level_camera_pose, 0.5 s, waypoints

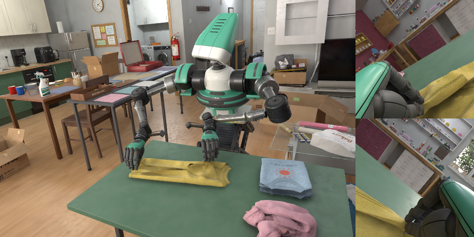R -243 587 1008, -13 84 -53, -22 -54 -81, 0, tips 15 39 125, 21 51 126, 4 49 127, -13 47 121, -27 49 109. L 79 564 994, -6 85 -53, 10 53 84, 0, tips 13 -39 126, 20 -52 126, 3 -50 126, -12 -47 121, -27 -49 110. Base. Camera 628, -3 34 94, 100 9 0
R439647502487584447478446419000t500500500i500500500m500500500r500500500l500500500 L520641499494585447510553584000t500500500i500500500m500500500r500500500l500500500 B500500500

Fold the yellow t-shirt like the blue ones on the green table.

R440648504485581443479442422000t502519493i499489497m501494497l499501500 L521647503497582443504557582000t504480493i500511496m501504498l500499500
